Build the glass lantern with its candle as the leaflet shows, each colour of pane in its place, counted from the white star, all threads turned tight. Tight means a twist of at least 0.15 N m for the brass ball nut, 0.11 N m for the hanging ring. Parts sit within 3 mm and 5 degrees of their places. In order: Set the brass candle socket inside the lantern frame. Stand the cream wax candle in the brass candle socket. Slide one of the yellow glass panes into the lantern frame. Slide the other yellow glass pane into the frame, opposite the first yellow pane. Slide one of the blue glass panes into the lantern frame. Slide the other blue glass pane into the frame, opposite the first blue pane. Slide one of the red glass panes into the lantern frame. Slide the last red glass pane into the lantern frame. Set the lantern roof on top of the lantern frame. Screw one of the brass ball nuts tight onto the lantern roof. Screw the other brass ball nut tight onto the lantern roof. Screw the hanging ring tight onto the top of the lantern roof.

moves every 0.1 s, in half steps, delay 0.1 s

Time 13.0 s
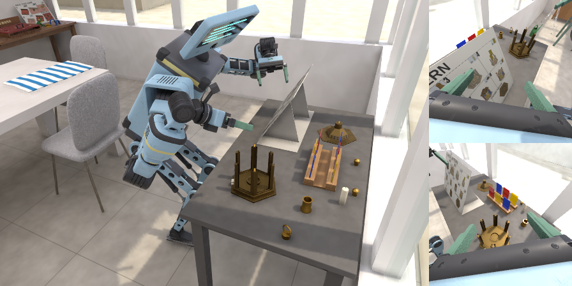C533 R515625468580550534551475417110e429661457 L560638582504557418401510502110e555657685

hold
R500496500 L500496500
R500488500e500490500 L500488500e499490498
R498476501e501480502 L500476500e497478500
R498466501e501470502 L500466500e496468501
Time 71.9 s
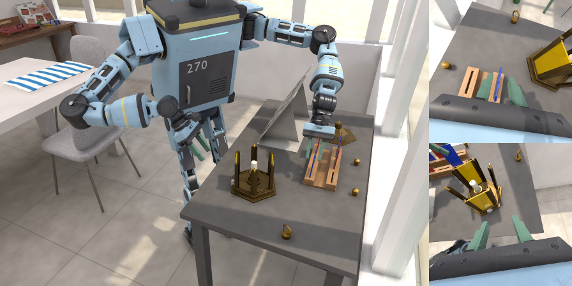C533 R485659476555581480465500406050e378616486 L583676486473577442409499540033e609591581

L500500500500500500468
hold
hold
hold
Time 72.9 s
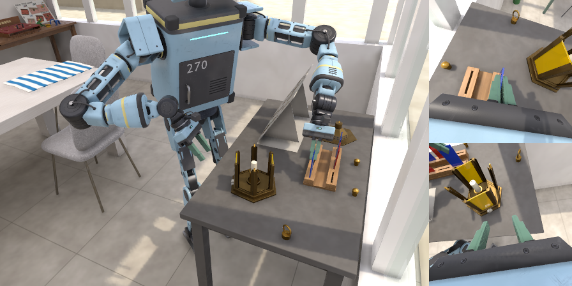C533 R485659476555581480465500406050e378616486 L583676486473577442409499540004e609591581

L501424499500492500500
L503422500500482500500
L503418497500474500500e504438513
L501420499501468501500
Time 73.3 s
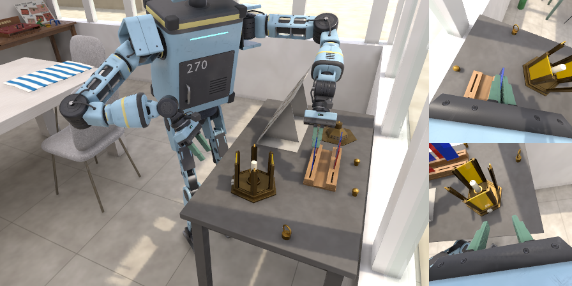C533 R485659476555581480465500406050e378616487 L584658485480577439405499530004e611577584

L504418499501464501500
L504416499500464500500
L497422500500464500500
L490430501500464500500e496472498
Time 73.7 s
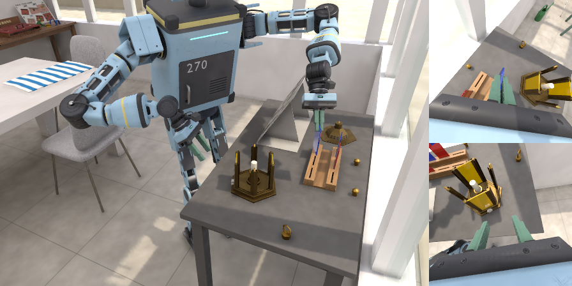C533 R485659476555581480465500406050e378616487 L584642485495577437400499507004e611571587

L476444503500462500500e492474486
L460458504500462500500e488480473
L443476506500464500500e482486457
L432488508500464500500e474490442
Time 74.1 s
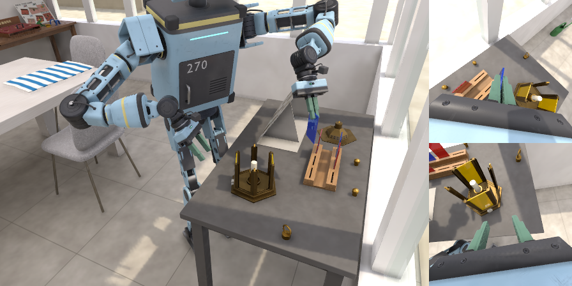C533 R485659476555581480465500406050e378616486 L576631486515577438403500477004e609565582

L422496509501462501500e466492428
L417500511501462501500e458494419
L417502511500464500500e448496414
L419500512500464500500e440496414
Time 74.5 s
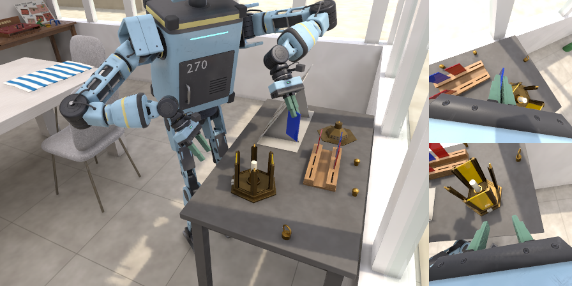C533 R485659476555581480465500406050e378616487 L560630489531577445413500451004e600564566

L420502514500462500500e433500415
L422506512500462500500e430504421
L433516510500464500500e424502429
L450534511500464500500e432512440
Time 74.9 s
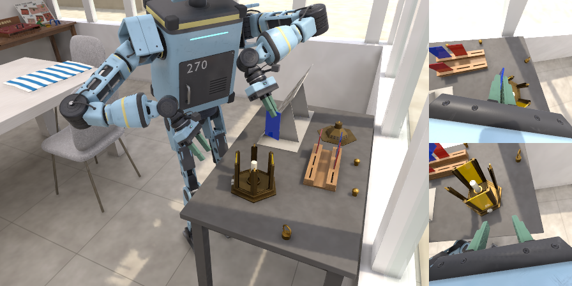C533 R485659476555581480465500406050e378616487 L543632491545577455429500430004e584564549

L473544506500472500500
L490548504501484501500
L501532501500492500500
L501514501500498500500
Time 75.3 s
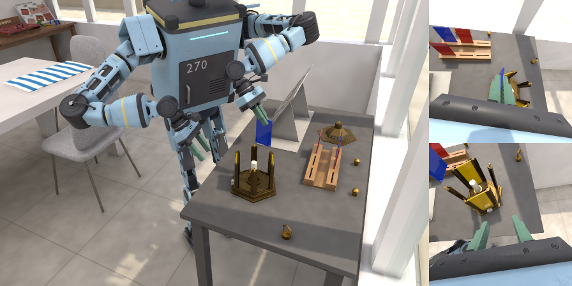C533 R485659476555581480465500406050e378616487 L540641492551577463440501420004e578570543

hold
hold
hold
L503504500
L503508500
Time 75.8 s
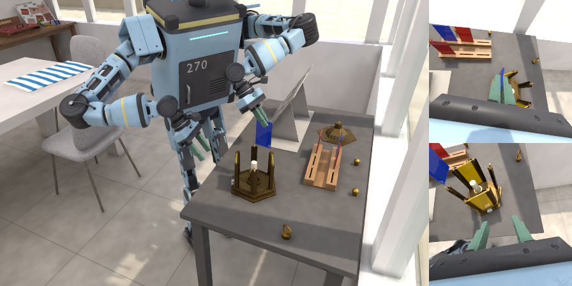C533 R485659476555581480465500406050e378616487 L540641492551577462440501420004e578570543

L501510499
L500510500
L500512500
L500512500
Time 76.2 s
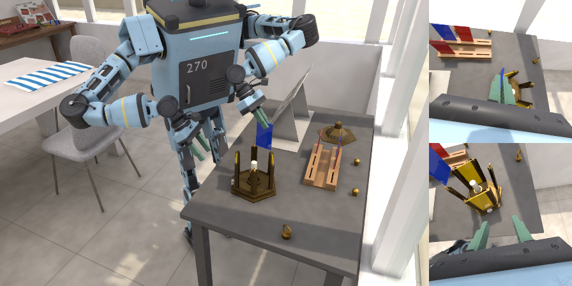C533 R485659476555581480465500406050e378616487 L540643492551577462440501420004e578572542

L500512500
L500512500
L500512500
L500508500
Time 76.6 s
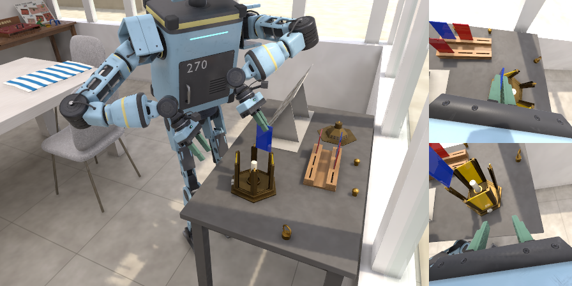C533 R485659476555581480465500406050e378616487 L540646492551577463440501420004e578573542

L500504500
hold
hold
L500522500
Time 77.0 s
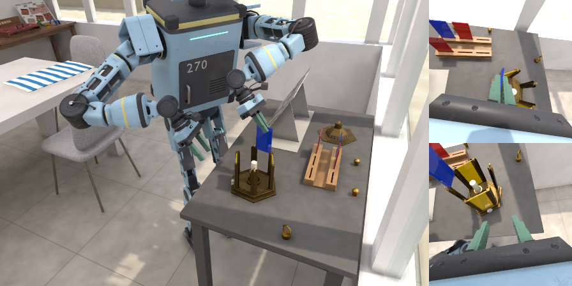C533 R485659476555581480465500406050e378616487 L540647492551577463440501420004e578574542

L500546500
L500560500
L500562500e490534493
L500566500e489536494
